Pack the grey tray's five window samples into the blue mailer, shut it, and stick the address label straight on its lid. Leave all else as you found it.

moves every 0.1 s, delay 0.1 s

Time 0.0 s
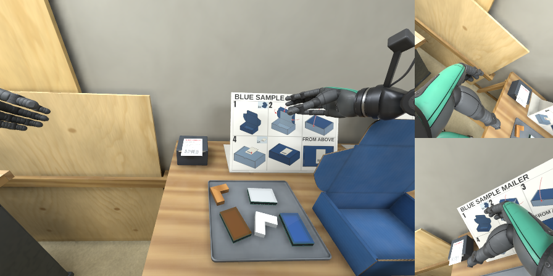C531 R557537355415543532538505592096t515488623i521606624m504606625r487607622l472604602e607582265 L415535329577553534560456433096t515512623i521394624m504394625r487393622l472396602e378558236 E485523

hold
E490503
E466512
E439521
E424526
E431524
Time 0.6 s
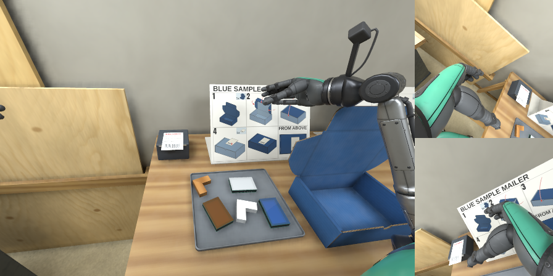C534 R537537363411542519523505597096t515488623i521606624m504606625r487607622l472604602e600581282 L400534315571553545569456443096t515512623i521394624m504394625r487393622l472396602e378557218 E476526

E455515
hold
hold
hold
hold
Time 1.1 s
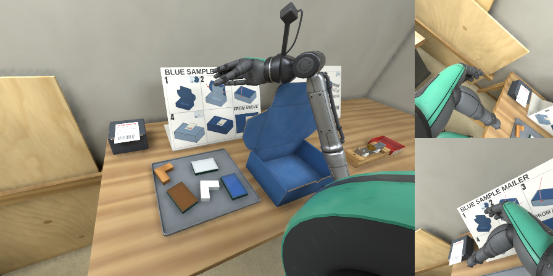C537 R509536369409542501503505600096t515488623i521606624m504606625r487607622l472604602e587580301 L385533294561553559579456458096t515512623i521394624m504394625r487393622l472396602e383556194 E464530

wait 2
R500489497
R500476495
R500462492
R501455491
R501459491
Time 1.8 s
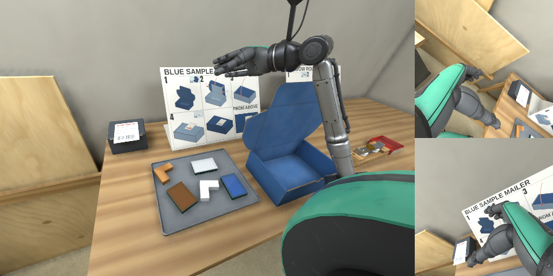C537 R509526367410543501503505600096t515488623i521606624m504606625r487607622l472604602e589573305 L385533294561553559579456458096t515512623i521394624m504394625r487393622l472396602e383556194 E464530

R501470493
R501484497
hold
hold
hold
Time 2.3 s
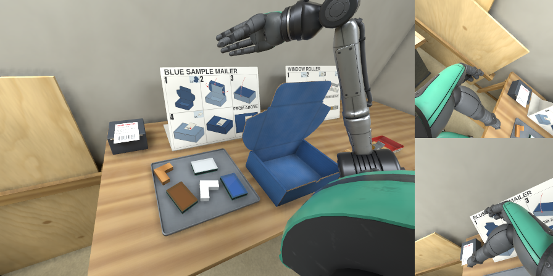C537 R509513364410543501503505600096t515488623i521606624m504606625r487607622l472604602e592562310 L385533294561553559579456458096t515512623i521394624m504394625r487393622l472396602e383557194 E464530

hold
B498497497
B494492493
B489487487
B484482482
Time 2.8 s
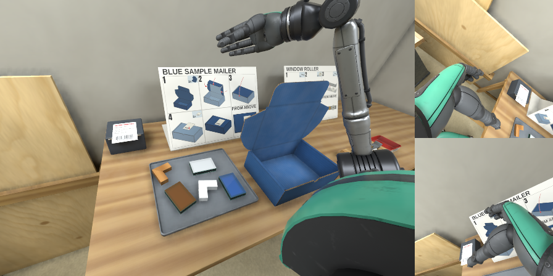C537 R509513364410543501503505600096t515488623i521606624m504606625r487607622l472604602e593562309 L385533294561553559579456458096t515512623i521394624m504394625r487393622l472396602e384556194 E464530

B480477477
L503498499 B477473473
B474470469
B470466466
B468464464
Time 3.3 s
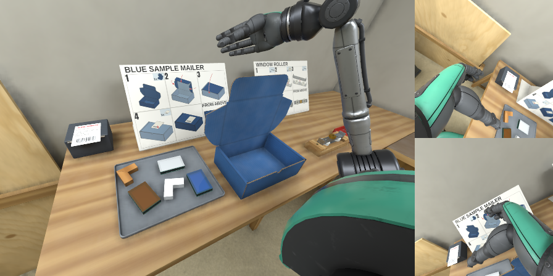C537 R509513364410543501503505600096t515488623i521606624m504606625r487607622l472604602e592562309 L385533294561553559579456458096t515512623i521394624m504394625r487393622l472396602e383556194 E464530

B467462462
B466461461
B465460460
B465461460
B466462461
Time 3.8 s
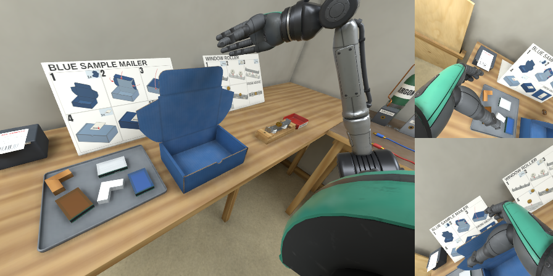C537 R509513364410543501503505600096t515488623i521606624m504606625r487607622l472604602e592562309 L385533294561554559579456458096t515512623i521394624m504394625r487393622l472396602e383556194 E464530

B468464463
B470466466
B473469469
B477473473
B481477477
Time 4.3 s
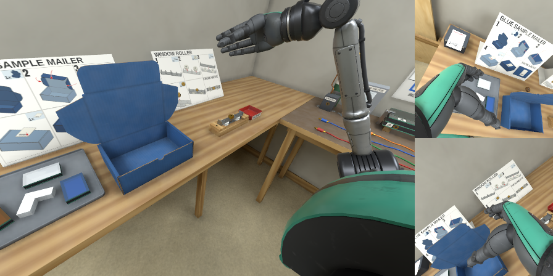C537 R509513364409542501503505600096t515488623i521606624m504606625r487607622l472604602e591562309 L385533294561554559579456458096t515512623i521394624m504394625r487393622l472396602e382556194 E464530

B484481481
B488486486
B493492492
hold
hold
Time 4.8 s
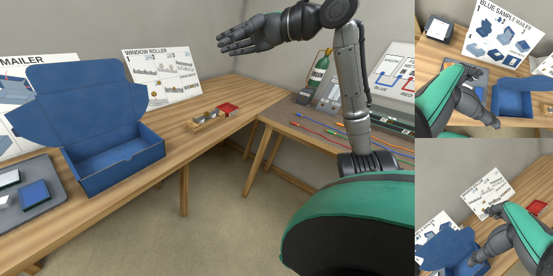C537 R509513364409542501503505600096t515488623i521606624m504606625r487607622l472604602e591562309 L385532294561554559579456458096t515512623i521394624m504394625r487393622l472396602e382556194 E464530

hold
hold
hold
hold
hold
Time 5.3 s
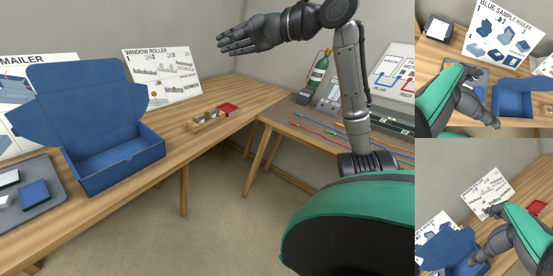C537 R509513364410543501503505600096t515488623i521606624m504606625r487607622l472604602e592562309 L385533294561553559579456458096t515512623i521394624m504394625r487393622l472396602e383556194 E464530

hold
E503500
E521497
E552493
E585488
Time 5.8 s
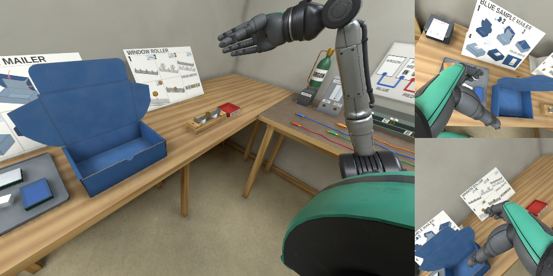C537 R512513364410543503505505600096t515488623i521606624m504606625r487607622l472604602e593562307 L386533296562553557578456456096t515512623i521394624m504394625r487393622l472396602e382556197 E466530

E610484
E618483
E608485
E579489
hold
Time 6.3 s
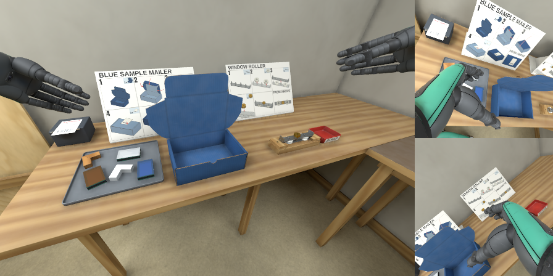C534 R578514338423543548555505584096t515488623i521606624m504606625r487607622l472604602e620563248 L435534343583553518546456423096t515512623i521394624m504394625r487393622l472396602e382557259 E496525

hold
hold
hold
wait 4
Li498500500m500512501r500507501l500501501
Li496500500m500543488r500533498l502518507
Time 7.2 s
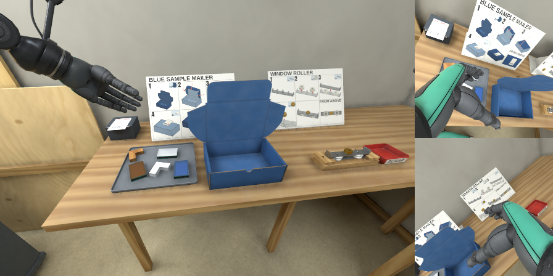C533 R594514324432543559567505574096t515488623i521606624m504606625r487607622l472604602e621563229 L454534351584553505533456417096t515512623i521394624m504394625r487393622l472396602e388558276 E505524

Li495500500m501558464r502561474l505549500
Lm502544455r502555453l507562474
Li498500500m502520466r504530452l505543454
Lm501505485r502507473
Lm501502493r500501491l501500480
